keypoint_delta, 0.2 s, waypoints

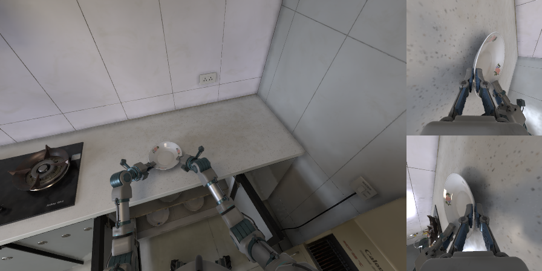R -128 841 555, -56 60 57, 61 76 -20, 5. L -271 839 516, 35 61 70, 45 -77 45, 5. Base. Camera 1279, 0 76 66, 100 0 0

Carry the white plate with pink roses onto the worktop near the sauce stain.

R501508501503503500496495501 L499509499498500501503492506 B500500500
